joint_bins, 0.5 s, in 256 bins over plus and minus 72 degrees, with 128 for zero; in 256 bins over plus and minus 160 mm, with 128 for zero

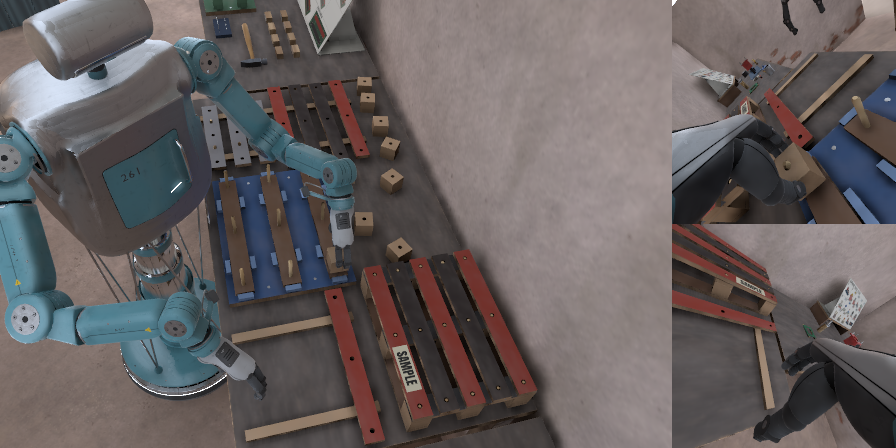R joints 52 28 -50 87 34 -71 32, 581 -160 149, 0 0 -100, 98 20 0, 82, tips 15 -2 125, 21 95 126, 4 95 126. L joints 21 22 -5 96 42 -78 -28, 498 254 93, 1 0 -100, -80 60 -1, 45, tips 15 -16 124, 21 -76 126, 4 -76 125. Torso joints 418. Base. Camera 988 -410 1245, -38 50 -78, 76 65 5

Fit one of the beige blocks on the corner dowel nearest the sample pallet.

128 128 128 128 128 128 128 219 128 128 128 128 128 128 128 128 128 127 128 128 125 128 131 126 125 127 146 131 129 118 130 127 120 130 128 128 128 128
